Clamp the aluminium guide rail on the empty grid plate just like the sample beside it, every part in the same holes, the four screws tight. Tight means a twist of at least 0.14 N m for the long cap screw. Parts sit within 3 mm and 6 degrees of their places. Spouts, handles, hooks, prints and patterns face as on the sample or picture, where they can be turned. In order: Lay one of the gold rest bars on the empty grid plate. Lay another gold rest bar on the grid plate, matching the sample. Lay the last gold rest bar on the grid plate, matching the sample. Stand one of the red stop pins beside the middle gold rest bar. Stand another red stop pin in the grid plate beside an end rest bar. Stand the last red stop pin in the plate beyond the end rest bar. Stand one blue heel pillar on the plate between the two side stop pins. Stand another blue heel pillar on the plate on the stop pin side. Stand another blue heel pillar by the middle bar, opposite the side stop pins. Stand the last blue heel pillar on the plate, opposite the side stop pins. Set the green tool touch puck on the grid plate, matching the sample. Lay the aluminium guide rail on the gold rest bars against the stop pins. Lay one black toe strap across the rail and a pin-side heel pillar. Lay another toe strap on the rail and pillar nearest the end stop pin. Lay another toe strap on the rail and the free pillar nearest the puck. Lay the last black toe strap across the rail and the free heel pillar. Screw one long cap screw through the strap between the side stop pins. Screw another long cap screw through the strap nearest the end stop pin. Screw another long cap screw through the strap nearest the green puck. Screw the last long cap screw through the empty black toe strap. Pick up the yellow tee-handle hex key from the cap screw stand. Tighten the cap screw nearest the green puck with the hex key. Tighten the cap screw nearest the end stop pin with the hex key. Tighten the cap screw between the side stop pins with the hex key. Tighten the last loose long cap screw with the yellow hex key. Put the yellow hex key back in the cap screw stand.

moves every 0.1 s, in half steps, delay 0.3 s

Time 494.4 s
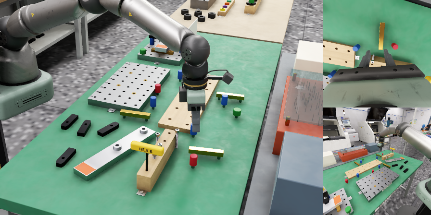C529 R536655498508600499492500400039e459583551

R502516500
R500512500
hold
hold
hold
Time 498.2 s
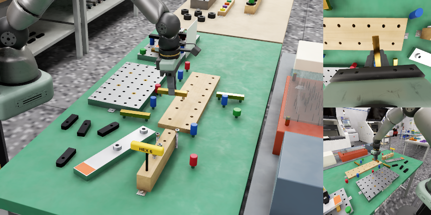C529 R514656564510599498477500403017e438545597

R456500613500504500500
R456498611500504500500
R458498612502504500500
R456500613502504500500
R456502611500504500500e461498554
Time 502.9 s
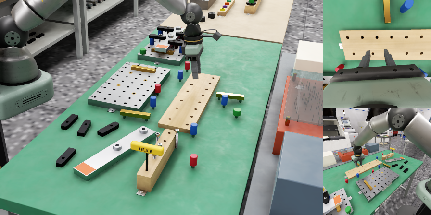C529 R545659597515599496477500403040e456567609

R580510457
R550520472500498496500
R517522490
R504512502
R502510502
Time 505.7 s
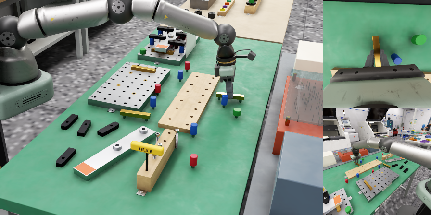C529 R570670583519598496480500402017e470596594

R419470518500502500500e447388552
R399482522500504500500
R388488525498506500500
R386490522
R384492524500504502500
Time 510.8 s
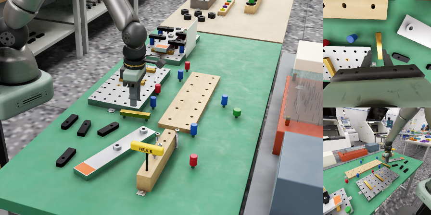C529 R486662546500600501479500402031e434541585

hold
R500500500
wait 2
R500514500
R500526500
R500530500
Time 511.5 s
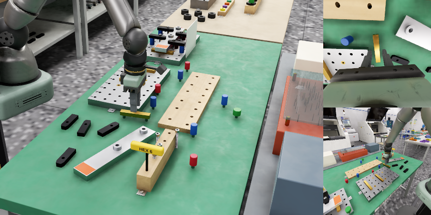C529 R486665546500600500480500402031e435542585

R500526500
R500516500
hold
hold
R500500500500500500469
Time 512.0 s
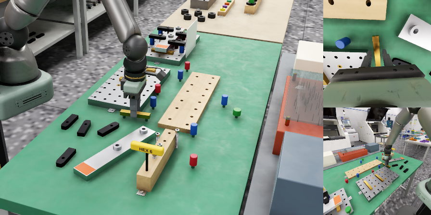C529 R486671546500600500480500402031e439545584

hold
hold
hold
hold
hold
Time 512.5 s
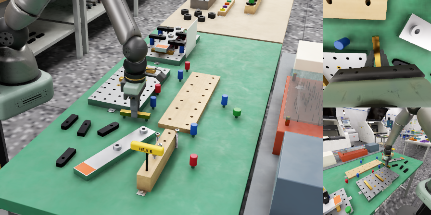C529 R486671546500600500480500402017e439545584

R500482500
R498464504
R487456527500502500500
R473456553500506500500
R458464577500510500500
R448478594500512500500
R445490600500512500500
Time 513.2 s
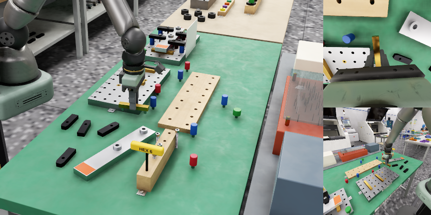C529 R483663552500600500477500403017e431539588

R450498593500510500500
R469510555500506502500
R490520517
R502518500
R502508498
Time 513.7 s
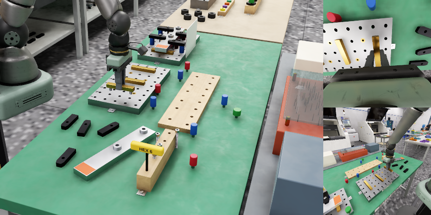C529 R470661575500600499468499405017e418532598

R500502500
hold
hold
R500504500
R500508500502500498500
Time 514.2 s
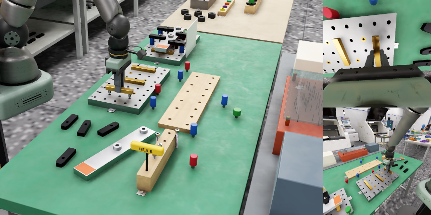C529 R470664575500600500468500405017e420533598

R500514500
R500516498
R500518500
R500516500
R500512500
hold
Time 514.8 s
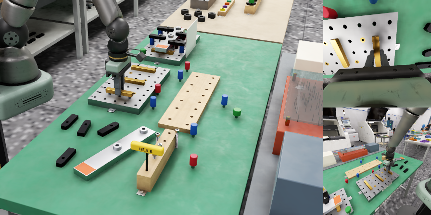C529 R470667575500600501468501405017e423535597

hold
R500504500500500500514
hold
hold
hold
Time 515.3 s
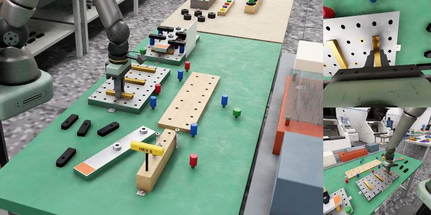C529 R470669575500600500468500405017e424535597

R500490500
R500474500
R510464487500498498500
R524464465498496498500
R542472439498496498500
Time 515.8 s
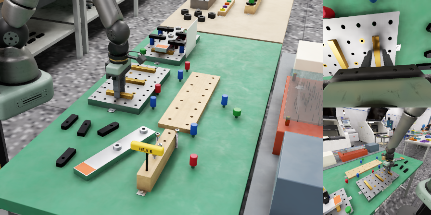C529 R470667575500600501468501405031e422534597

R552484418500494498500
R562492405500492498513
R565494401498492498500
R562494403498492498500
R562494403499492496500
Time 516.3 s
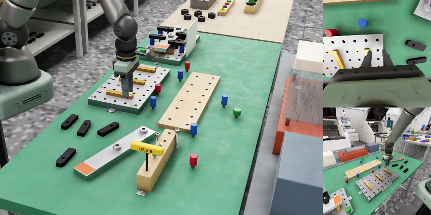C529 R482660557502600500473501404042e427537590

R564494403499492496500
R564494403499492496500
R564494403499492496500
R562494403499492496500
R564494403499492496500
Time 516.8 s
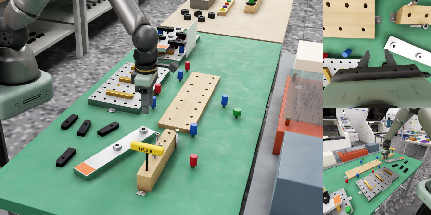C529 R500658529505600499481500402044e441547577

R564494403499492496500
R564494403499492496500
R564494403500492496500
R562498409500492496500
R554504418499494496500
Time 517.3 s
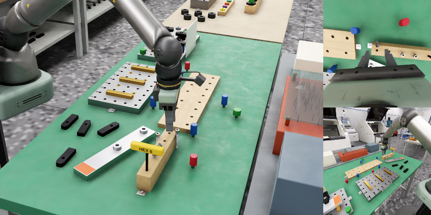C529 R518656502508600499489500401044e451564559

R545508433499496496500
R527516463498496498500
R509522489
R504514502
R502510500
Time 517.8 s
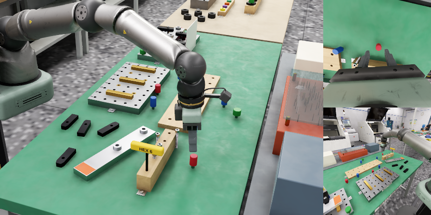C529 R530659483509600500494500400044e456589541

hold
hold
R500502500
R500514500
R500526500
R500530500
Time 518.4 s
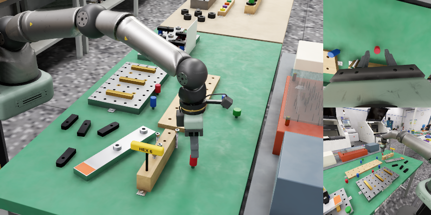C529 R531661483510600499495500400044e456590541

R500528500
R500516500
R500506500
hold
R500500500500502500460
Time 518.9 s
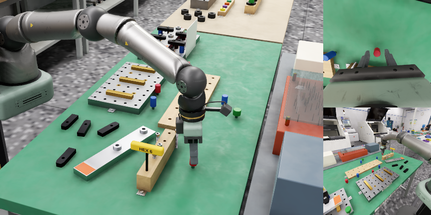C529 R531668483510600499495500400044e457592541

R500500500500502500460
R500500500500500500465
hold
hold
hold
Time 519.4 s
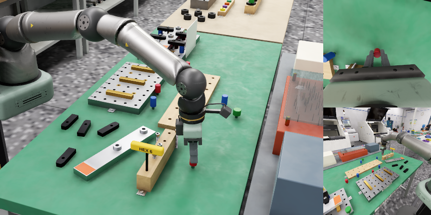C529 R531668483510600499494500400020e457592541

R500480500
R500456500
R500432500
R498424504
R489436523500496500500
R480456550500492500500e491418553
R468476581500488500500e486400577
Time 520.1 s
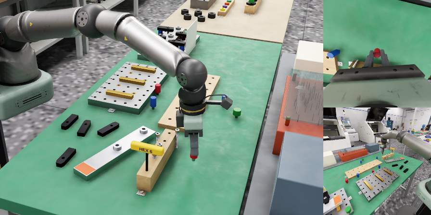C529 R531657483510600499494500400020e456587541

R457490604500486500500
R452496613500486500500
R452498615502484502500
R452500613502484502500
R452500613500484502500
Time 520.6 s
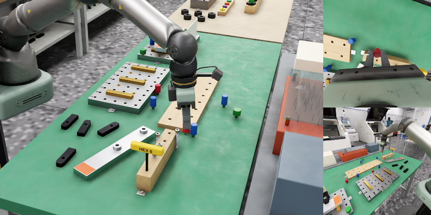C529 R523649503511599500504499400020e449561561

R452498613500484502500
R452498613502484502500
R452498613502486502500
R452498613500486500500
R452498613500484500500
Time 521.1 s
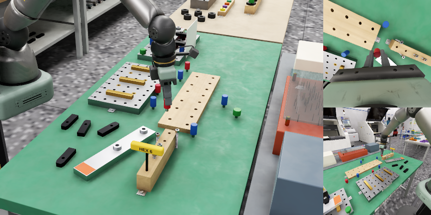C529 R509648534510599502519499402020e436543577

R452498611500484502500
R454498613502484502500
R454500611502484500500
R457504606500486500500
R460510594500486500500
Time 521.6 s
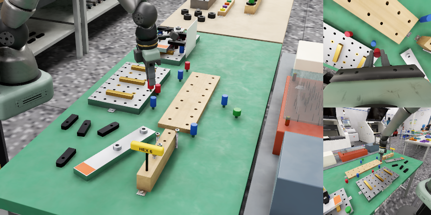C529 R496648566509600503534500406020e421533589

R474528563
R486546531502496500500
R497548512
R498538502
R500524498
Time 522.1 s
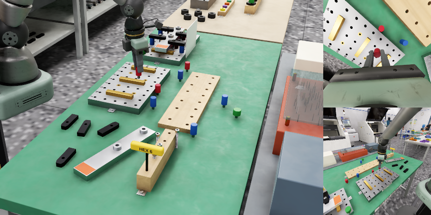C529 R486653589509599504544500410020e417531595

R502512498
R500504500
hold
hold
hold
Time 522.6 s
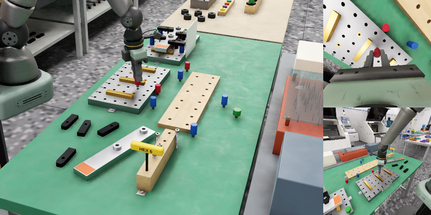C529 R486660590509599505544500410020e421534595

R502504500498500502500
R502510502
R502514502
R500516500
R500520500
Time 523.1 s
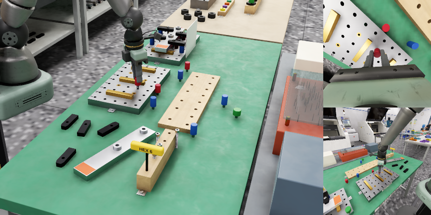C529 R486662590508600504544500410020e422534596

R500522500
R500524500
R500522500
hold
R500524500
